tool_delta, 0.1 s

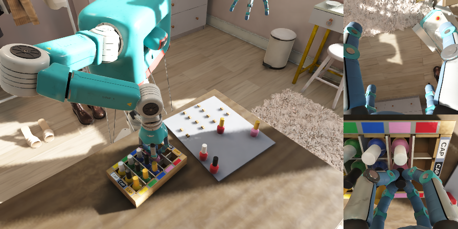R -62 618 490, 1 100 1, 100 -1 0, 10, tips 0 -12 122, 12 0 123, 0 11 123, -12 0 122. L 321 390 1054, 0 100 0, -33 0 -94, 126, tips 0 73 123, 73 0 123, 0 -73 123, -73 0 123. Base. Camera 692, -1 68 73, 100 1 0

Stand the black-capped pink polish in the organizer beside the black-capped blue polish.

R500500501500500500501t500498500i501500500m500501500r499500500 L500500500 B500500500
